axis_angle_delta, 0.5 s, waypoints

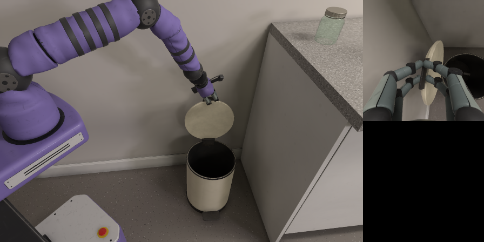R 730 -179 619, 56 -4 -83, -55 -76 -34, 0, tips 18 -8 143, 18 7 143, -18 11 144, -18 -11 145. Camera -72 -658 1327, 56 47 -68, 63 -78 -2

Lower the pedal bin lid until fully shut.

position: -3.5 -3.2 -0.1; rotation: 0.36 -0.46 -0.81 4.8; gripper: 1.4; thumb: 0.0 -0.6 0.3; index: 0.0 0.8 0.3; middle: 0.0 0.4 0.3; ring: 0.0 -0.5 0.2
